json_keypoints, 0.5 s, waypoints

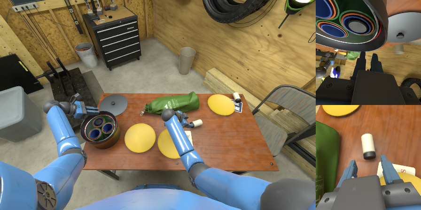R 537 -200 91, 23 -64 -73, -94 -34 0, 58. L 566 384 171, 34 -65 -68, 89 47 0, 16. Base. Head 0 54. Camera 104 0 875, 59 0 -81, 0 -100 0
{"right": {"points": [509.4, -122.3, 178.9, 573.3, -186.4, 91.1, 500.3, -212.7, 91.4]}, "left": {"points": [525.1, 461.4, 252.8, 581.4, 392.1, 170.6, 549.7, 375.4, 170.8]}, "base": [0.0, 0.0, 0.000], "head": [0.000, 0.942]}

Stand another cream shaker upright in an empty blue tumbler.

{"right": {"points": [513.3, -135.9, 163.2, 577.4, -199.8, 75.3, 504.1, -225.5, 74.9]}, "left": {"points": [525.1, 461.3, 252.8, 581.4, 392.0, 170.7, 549.7, 375.3, 170.8]}}
